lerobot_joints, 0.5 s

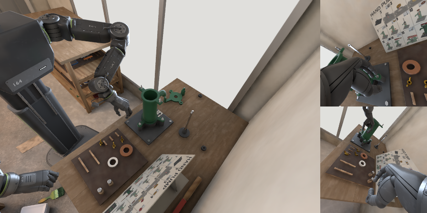R joints 103 79 -124 116 96 -35 -21, 442 -282 204, 0 0 -100, 64 77 0, 10, tips 14 23 91, 14 55 92, 6 37 62, -8 34 56, -18 33 50. L joints 87 36 -110 117 40 -80 108, 494 110 182, 0 -1 -100, -96 -26 0, 27, tips 12 -20 105, 20 -59 105, 5 -60 106, -8 -34 55, -18 -33 50. Torso joints 801. Base. Camera 828 -253 839, -22 60 -77, 90 43 7
{"right_j1.pos": 103.3, "right_j2.pos": 79.1, "right_j3.pos": -123.9, "right_j4.pos": 116.2, "right_j5.pos": 96.3, "right_j6.pos": -34.7, "right_j7.pos": -21.4, "right_grip.pos": 12, "right_thumb_x.pos": 14.2, "right_thumb_y.pos": 23.4, "right_thumb_z.pos": 91.0, "right_index_x.pos": 14.4, "right_index_y.pos": 55.4, "right_index_z.pos": 92.1, "right_middle_x.pos": 5.6, "right_middle_y.pos": 36.6, "right_middle_z.pos": 62.0, "right_ring_x.pos": -8.4, "right_ring_y.pos": 33.8, "right_ring_z.pos": 55.6, "right_little_x.pos": -18.0, "right_little_y.pos": 32.7, "right_little_z.pos": 49.9, "left_j1.pos": 86.8, "left_j2.pos": 36.1, "left_j3.pos": -110.0, "left_j4.pos": 116.8, "left_j5.pos": 40.0, "left_j6.pos": -80.2, "left_j7.pos": 108.0, "left_grip.pos": 34, "left_thumb_x.pos": 12.4, "left_thumb_y.pos": -19.5, "left_thumb_z.pos": 104.7, "left_index_x.pos": 20.2, "left_index_y.pos": -58.9, "left_index_z.pos": 105.4, "left_middle_x.pos": 5.2, "left_middle_y.pos": -59.5, "left_middle_z.pos": 105.5, "left_ring_x.pos": -8.4, "left_ring_y.pos": -33.6, "left_ring_z.pos": 55.4, "left_little_x.pos": -18.2, "left_little_y.pos": -32.9, "left_little_z.pos": 50.2, "t1.pos": 801.2, "forward.pos": 0.0, "left.pos": 0.0, "turn_left.pos": 0.0}

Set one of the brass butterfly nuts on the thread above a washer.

{"right_j1.pos": 103.3, "right_j2.pos": 79.1, "right_j3.pos": -123.9, "right_j4.pos": 116.2, "right_j5.pos": 96.3, "right_j6.pos": -34.7, "right_j7.pos": -21.5, "right_grip.pos": 12, "right_thumb_x.pos": 14.1, "right_thumb_y.pos": 23.6, "right_thumb_z.pos": 90.9, "right_index_x.pos": 14.3, "right_index_y.pos": 55.3, "right_index_z.pos": 92.0, "right_middle_x.pos": 5.6, "right_middle_y.pos": 36.9, "right_middle_z.pos": 61.6, "right_ring_x.pos": -8.4, "right_ring_y.pos": 33.8, "right_ring_z.pos": 55.7, "right_little_x.pos": -17.8, "right_little_y.pos": 32.7, "right_little_z.pos": 49.9, "left_j1.pos": 79.3, "left_j2.pos": 16.4, "left_j3.pos": -121.5, "left_j4.pos": 95.1, "left_j5.pos": 37.0, "left_j6.pos": -73.3, "left_j7.pos": 123.0, "left_grip.pos": 35, "left_thumb_x.pos": 12.5, "left_thumb_y.pos": -18.8, "left_thumb_z.pos": 104.8, "left_index_x.pos": 20.0, "left_index_y.pos": -58.4, "left_index_z.pos": 105.3, "left_middle_x.pos": 5.2, "left_middle_y.pos": -59.7, "left_middle_z.pos": 105.8, "left_ring_x.pos": -8.4, "left_ring_y.pos": -33.6, "left_ring_z.pos": 55.1, "left_little_x.pos": -17.6, "left_little_y.pos": -32.9, "left_little_z.pos": 50.1, "t1.pos": 801.1, "forward.pos": 0.0, "left.pos": 0.1, "turn_left.pos": 0.0}
